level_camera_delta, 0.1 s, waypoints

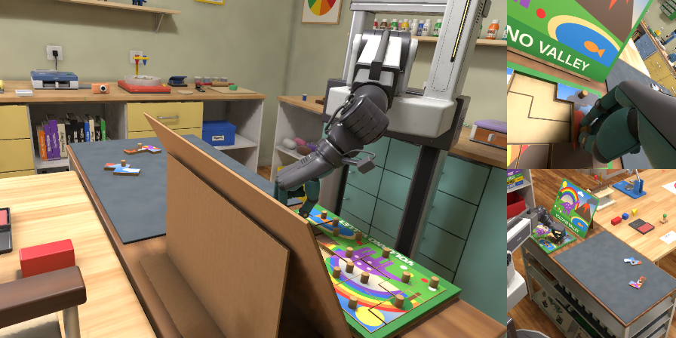R 106 324 624, 2 100 5, -100 2 -6, 4, tips 15 37 122, 24 58 122, 6 54 123, -9 29 73, -17 31 64. Base. Camera 360, 3 34 94, 100 -9 0

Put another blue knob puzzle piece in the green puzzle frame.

R500502503499500500496t501504498i500499500m500498499r500500499l500500501 B501500500
